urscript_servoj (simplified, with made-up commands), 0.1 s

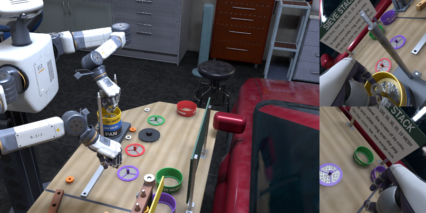R joints 87 82 -87 120 71 -57 32, 502 -342 153, 0 0 -100, 98 20 0, 11, tips 15 28 125, 15 66 125, 6 43 74, -10 40 66, -21 39 60. L joints 94 32 -93 135 55 -78 80, 400 7 162, 0 0 -100, -88 48 0, 12, tips 15 -28 124, 15 -64 125, 6 -45 63, -10 -42 56, -22 -42 51. Torso joints 683. Base. Camera 766 -1144 917, -10 84 -53, 99 14 3
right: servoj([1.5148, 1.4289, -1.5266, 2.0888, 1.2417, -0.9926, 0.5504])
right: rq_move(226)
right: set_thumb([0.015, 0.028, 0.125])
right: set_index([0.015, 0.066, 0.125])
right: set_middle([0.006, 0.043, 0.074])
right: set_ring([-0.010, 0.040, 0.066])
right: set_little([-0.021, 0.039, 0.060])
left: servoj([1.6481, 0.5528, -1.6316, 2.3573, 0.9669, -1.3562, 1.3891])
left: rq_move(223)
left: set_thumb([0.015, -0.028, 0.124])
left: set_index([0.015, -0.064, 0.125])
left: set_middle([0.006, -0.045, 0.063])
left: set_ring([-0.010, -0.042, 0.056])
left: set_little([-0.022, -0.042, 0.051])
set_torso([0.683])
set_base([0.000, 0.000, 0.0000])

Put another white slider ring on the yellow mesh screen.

right: set_index([0.016, 0.066, 0.125])
right: set_middle([0.006, 0.043, 0.075])
right: set_little([-0.021, 0.039, 0.059])
left: servoj([1.6379, 0.5519, -1.6407, 2.3745, 0.9475, -1.3738, 1.4187])
left: rq_move(255)
left: set_thumb([0.016, -0.039, 0.122])
left: set_index([0.017, -0.053, 0.122])
set_base([0.000, 0.000, -0.0001])
